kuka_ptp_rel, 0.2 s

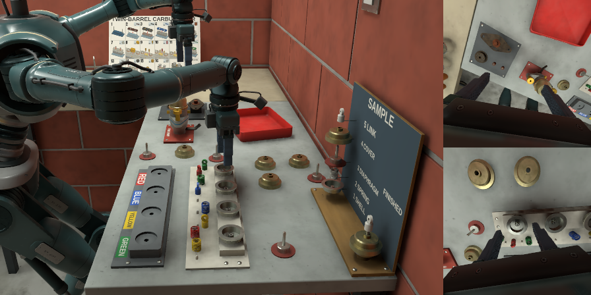R joints 97 60 -99 100 -87 86 -135, 467 -307 71, 1 1 -100, -9 -100 -1, 63. L joints 109 31 -91 92 -73 98 -118, 466 120 205, 0 0 -100, 0 -100 0, 110. Torso joints 340. Base. Camera 186 -1189 504, 27 87 -41, 96 -29 0

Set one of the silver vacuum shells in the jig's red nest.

R: PTP_REL {A1 -0.44, A2 -0.01, A3 -0.15, A4 0.08, A5 -0.31, A6 -0.49, A7 0.10}
